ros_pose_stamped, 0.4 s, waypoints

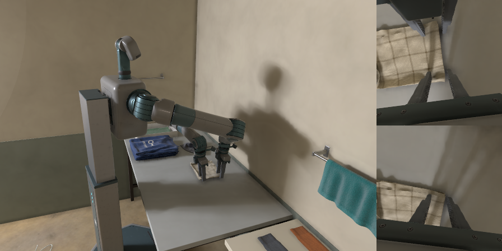R 594 -176 21, -3 7 -100, -23 -97 -6, 45. L 475 -146 20, 15 2 -99, -22 -97 -5, 44. Base. Camera -331 -1260 900, 49 79 -36, 85 -52 2
right_pose: {position: {x: 0.5940, y: -0.1756, z: 0.0205}, orientation: {x: -0.992, y: 0.117, z: 0.020, w: 0.031}}
right_gripper: {position: 0.0454}
left_pose: {position: {x: 0.4748, y: -0.1465, z: 0.0203}, orientation: {x: -0.991, y: 0.114, z: -0.072, w: 0.017}}
left_gripper: {position: 0.0443}
base: {forward: 0.0000, left: 0.0000, turn_left: 0.000}

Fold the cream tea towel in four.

right_pose: {position: {x: 0.5932, y: -0.1747, z: 0.0139}, orientation: {x: -0.992, y: 0.119, z: 0.022, w: 0.029}}
left_pose: {position: {x: 0.4750, y: -0.1467, z: 0.0172}, orientation: {x: -0.990, y: 0.116, z: -0.072, w: 0.021}}
base: {forward: 0.0000, left: 0.0001, turn_left: 0.000}
